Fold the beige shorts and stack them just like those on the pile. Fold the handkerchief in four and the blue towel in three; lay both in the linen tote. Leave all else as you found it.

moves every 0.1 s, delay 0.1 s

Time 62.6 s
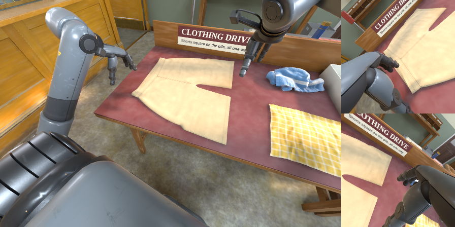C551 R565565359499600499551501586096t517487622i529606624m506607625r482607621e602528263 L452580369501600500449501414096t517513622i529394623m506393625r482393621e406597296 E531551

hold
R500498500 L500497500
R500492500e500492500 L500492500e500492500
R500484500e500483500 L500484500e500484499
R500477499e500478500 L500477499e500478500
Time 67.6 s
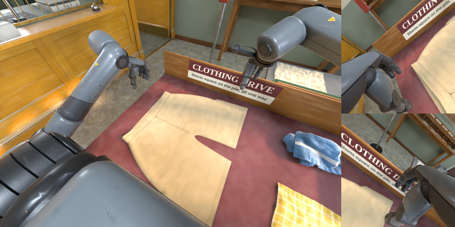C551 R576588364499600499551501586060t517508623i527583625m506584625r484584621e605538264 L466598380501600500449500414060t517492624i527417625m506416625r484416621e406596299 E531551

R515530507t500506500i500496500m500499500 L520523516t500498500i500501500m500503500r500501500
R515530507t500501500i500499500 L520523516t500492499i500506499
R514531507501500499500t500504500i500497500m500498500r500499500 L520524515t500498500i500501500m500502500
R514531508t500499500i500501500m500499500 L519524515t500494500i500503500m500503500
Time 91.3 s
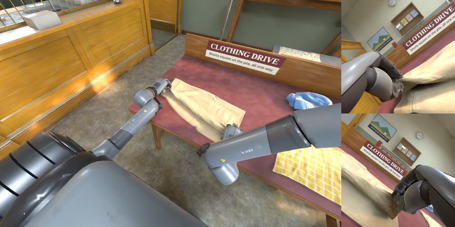C551 R565633331533577555539436566000t518547620i524555624m506558625r487552621e581536280 L496633408533577555461564434000t518456621i525439625m506440625r487446621e429617287 E531551

Rt499473504i502520501m500512500r498520500e493494502 L499499499t499525503i501486500m500484500r498482500
Rt500471504i502517501m500517501r499513499 Lt499528502i502484500m500485500r499488500
R500500499499500500500t500482501i501512500r499509499 L500500499499500501500t500518501i501489500m500491500r499490500
R500500499m500506500r499506499 L500500499t500507500i500496500m500497500
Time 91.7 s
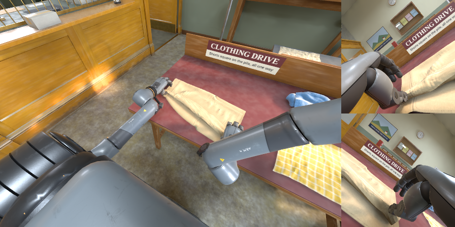C551 R564633331532577555540437566035t517521624i526573625m506573625r485571621e579534281 L496633408533577555461564433039t517480623i526425625m506425624r485428621e429617287 E531551

L500500498t500501500
R499500498499500501500r500502500 L499500498
L499499498499500500500t500499500i500501500
R499499498 L499500498
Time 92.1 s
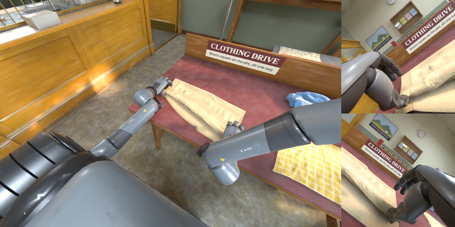C551 R564633330532578554540438567043t517517624i526576625m506576625r485576621e579533281 L495633407532578554460563433044t517484623i526423625m506423625r485424621e428616287 E531551

R499500498499500500500 L498500498499500501500
R497500495496500502500 L497499496496500503500
R495500492493500504500 L495498493493500504500
R493499488492499505500 L493498488492500504500
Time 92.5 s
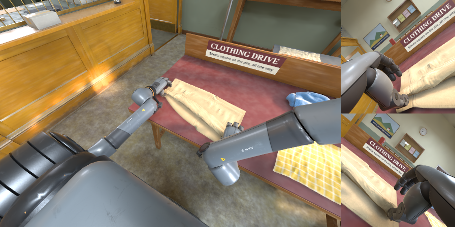C551 R563633328530581550541442570043t517517624i526576625m506576625r485577621e579532280 L494633406530581550458558430043t517483623i526424625m506423625r485424621e426615287 E531551

R491500484492500505500 L490499485492500505500
R490500482492500504500 L488499483492500505500
R490500483492500504500 L488499483492500505500
R492500487492500505500 L489499484492500504500
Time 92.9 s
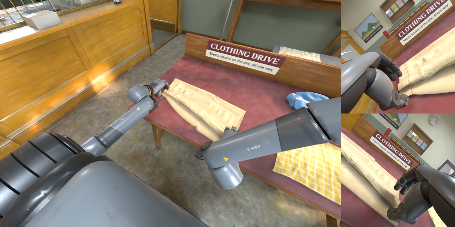C551 R559634321524588540545453576043t517517624i526576625m506576625r485577621e581528278 L490633399524589540455546424043t517483623i526424625m506423625r485424621e418612287 E531551

R495500491492500505500 L490498486492500504500
R497496494492502505500 L490495490492502505500
R499491497492505506500 L490491493492505506500
R501484499492506506500 L490485494492506506500
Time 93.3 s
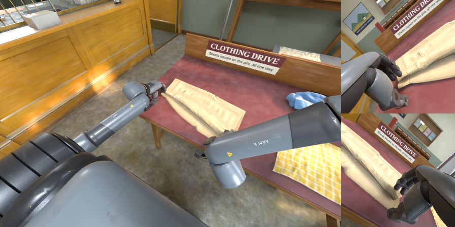C551 R556633317518594529550466580043t517517624i526576625m506577625r485576621e584524276 L485631393518594529450534420043t517483623i526424625m506423625r485424621e411606288 E531551

R501477500492506506500 L490478495492506506500
R501471499492505506500e518478477 L489471496492505506500
R502466498492505505500e519478473 L489467497492505506500
R504463499492506505500e515476472 L490464498491506505500
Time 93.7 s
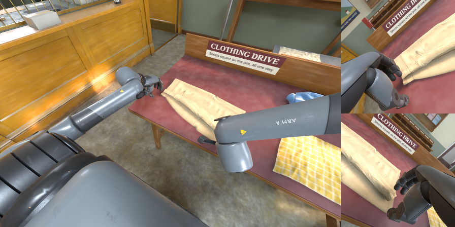C551 R557622316511598516559481578043t517517624i526576625m506577625r485576621e590515268 L480622390511598516441520421043t517483623i526424625m506423625r485424621e403595295 E531551

R503464500492505506500 L490465500492506505500
R501476500495503504500 L494477500495503503500
L498492500498501501500
hold
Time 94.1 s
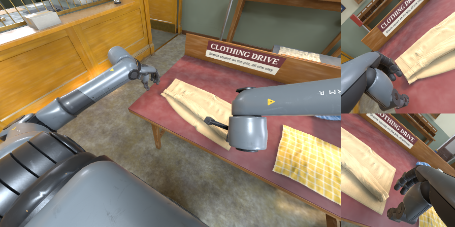C551 R557610316505600507565491576043t517517624i526576625m506577625r485576621e595507257 L476610390506600507435509424043t517483623i526424625m506423625r485424621e399584302 E531551

hold
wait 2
R501500500
hold
R501500500
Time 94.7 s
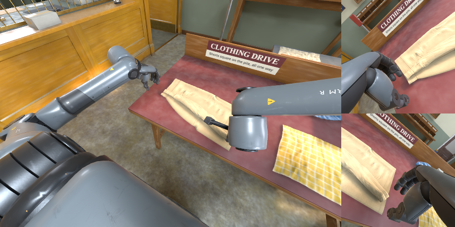C551 R557610316506600507565491576043t517517624i526576625m506577625r485576621e595507257 L476610390506600507435509424043t517483623i526424625m506423625r485424621e399584302 E531551

hold
hold
R496500520498500502500t500498500i500502500m500502500r500502500 L512500505498499502500t500503500i500497500m500497500r500497500
R492501541496501504500t500492500i501508500m500508500r499508500 L523501510496497503500t500509500i501491500m500492500r499491500
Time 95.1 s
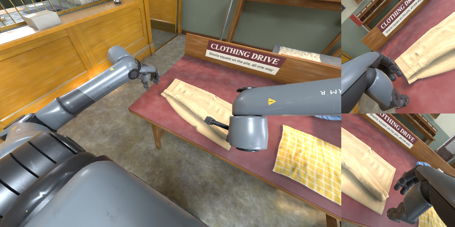C551 R557610317505600506565492576043t517517624i526576625m506577625r485577621e596507257 L477610390506600506435508424043t517483623i526424625m506423625r485423621e400584303 E531551

R491502550494501504500t500487500i501513500m500513500r499513500 L527502514495497504500t500514500i501486500m500487500r499486500
R491503548495500504500t500483500i502516500m500516500r499516500 L527504513494497504500t500517500i502484500m500484500r499484500
R491503543496500505500t500485501i502517500m500517500r499514500 L525503511495497504500t500517500i501485500m500483500r498483499
R492503539496501505500t500483498i502516498m500517500r498517500 L523503509495497503500t500516498i501487500m500483500r499485499
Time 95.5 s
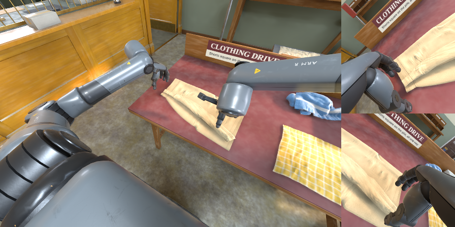C551 R553611337499600498565502576075t517501624i528593625m506592625r483592621e591513265 L488612395499600498439498421076t517500624i528407625m506407625r483407622e408583313 E531551

R493504537495501505500i501510498 L522504508495497503500t500510498r499489499
R494506535495500504500 L520506508495498504500i501494499
R494507533496500504500 L518507508495498504500r500498500
R495507529496501505500 L517507508495497504500
